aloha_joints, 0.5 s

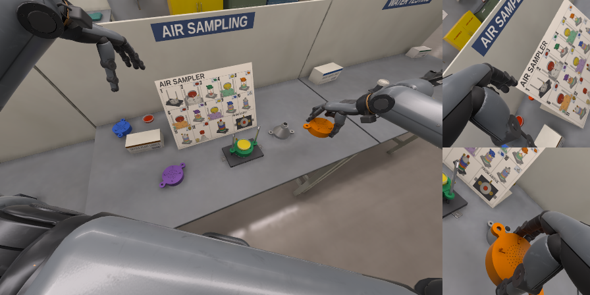R joints 45 84 -46 110 92 -49 -6, 591 -287 175, 0 0 -100, 76 65 0, 80, tips 17 0 124, 28 98 126, 6 95 125, -14 43 57. L joints 5 82 28 130 81 -92 37, 471 359 371, 0 1 -100, -100 1 0, 96, tips 17 13 122, 29 -106 123, 6 -107 125, -18 -107 121. Torso joints 727. Base. Camera 122 14 592, 57 12 -81, 20 -98 0
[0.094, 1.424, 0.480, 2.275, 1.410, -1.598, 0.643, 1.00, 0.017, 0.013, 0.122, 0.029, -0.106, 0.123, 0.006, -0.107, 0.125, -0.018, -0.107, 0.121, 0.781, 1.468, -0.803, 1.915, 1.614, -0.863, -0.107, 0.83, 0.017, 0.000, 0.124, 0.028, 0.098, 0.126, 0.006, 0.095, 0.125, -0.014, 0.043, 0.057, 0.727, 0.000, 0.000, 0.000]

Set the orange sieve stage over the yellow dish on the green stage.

[0.097, 1.425, 0.481, 2.272, 1.414, -1.600, 0.642, 1.00, 0.017, 0.013, 0.122, 0.029, -0.106, 0.123, 0.006, -0.107, 0.125, -0.018, -0.107, 0.121, 0.949, 1.375, -0.822, 2.074, 1.565, -0.985, 0.049, 0.68, 0.018, 0.018, 0.125, 0.028, 0.094, 0.127, 0.006, 0.085, 0.125, -0.013, 0.043, 0.057, 0.725, 0.000, 0.000, 0.000]
